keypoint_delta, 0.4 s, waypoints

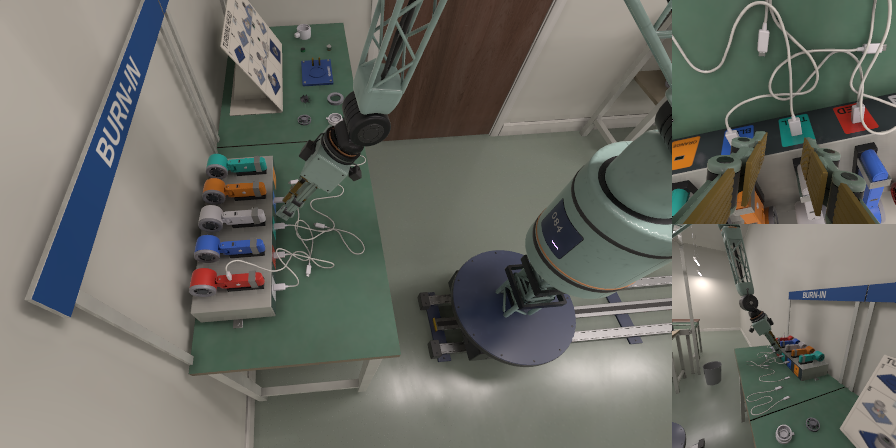R -131 774 536, -55 83 -5, -20 -19 -96, 42. Base. Camera 892, -1 85 52, 100 1 0

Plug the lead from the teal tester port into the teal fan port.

R516492547509509475460469518 B500500500
